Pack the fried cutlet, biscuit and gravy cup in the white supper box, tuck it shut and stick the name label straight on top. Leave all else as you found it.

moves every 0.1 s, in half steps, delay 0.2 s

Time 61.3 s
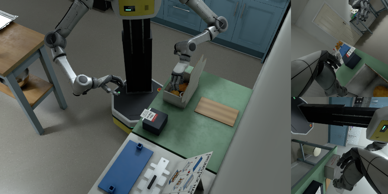C552 R456823515581550470535500594042t514522634i525580635m506580635r489580631e362778573 L541820522507592461555529578068t512491634i525407636m506407635r489406631e610794626

L432414458478466522500e372570446
L435408460482464522500e369552431
L437406461486464520500e368532417
L441404459490466517500e374510406
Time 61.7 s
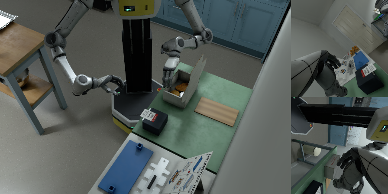C552 R456823515581550470535500594042t514522634i525580635m506580635r489580631e362778573 L526803512501584445530552580068t512491634i525407636m506407635r489406631e586811618

L442404460494472515500
L449412464493478512500e416472402
L457430470495484509500e463456409
L474452480497490505500e494458431
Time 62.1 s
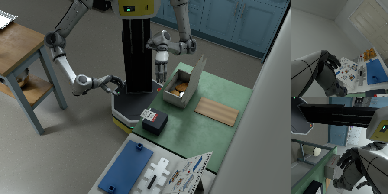C552 R456823514581550470535500594042t514522634i525580635m506580635r489580631e362778573 L513782502503580440503560580068t512491634i525407636m506407635r489406631e560814599

L492476493e501476466
hold
hold
hold
